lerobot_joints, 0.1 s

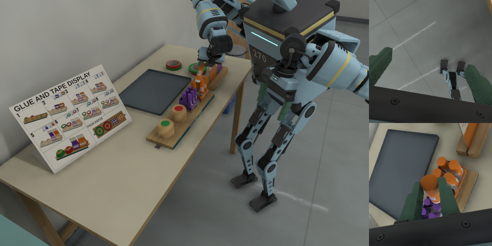R joints 145 5 -119 107 118 -104 21, 378 -131 232, -3 -70 -72, -90 32 -28, 23. L joints 125 73 -78 125 99 -102 -134, 395 341 286, 20 1 -98, -12 -99 -3, 110. Torso joints 458. Base. Camera 979 865 833, -34 -69 -64, -89 46 -3
{"right_j1.pos": 144.9, "right_j2.pos": 5.0, "right_j3.pos": -119.1, "right_j4.pos": 106.7, "right_j5.pos": 117.9, "right_j6.pos": -103.8, "right_j7.pos": 20.5, "right_grip.pos": 21, "left_j1.pos": 124.7, "left_j2.pos": 72.8, "left_j3.pos": -77.9, "left_j4.pos": 124.9, "left_j5.pos": 99.1, "left_j6.pos": -102.0, "left_j7.pos": -133.9, "left_grip.pos": 100, "t1.pos": 457.6, "forward.pos": 0.0, "left.pos": 0.0, "turn_left.pos": 0.0}

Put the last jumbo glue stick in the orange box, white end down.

{"right_j1.pos": 142.1, "right_j2.pos": 0.0, "right_j3.pos": -120.2, "right_j4.pos": 103.5, "right_j5.pos": 120.8, "right_j6.pos": -104.4, "right_j7.pos": 14.3, "right_grip.pos": 18, "left_j1.pos": 124.8, "left_j2.pos": 72.9, "left_j3.pos": -77.8, "left_j4.pos": 124.9, "left_j5.pos": 99.2, "left_j6.pos": -102.0, "left_j7.pos": -134.0, "left_grip.pos": 100, "t1.pos": 457.2, "forward.pos": 0.0, "left.pos": 0.2, "turn_left.pos": 0.0}
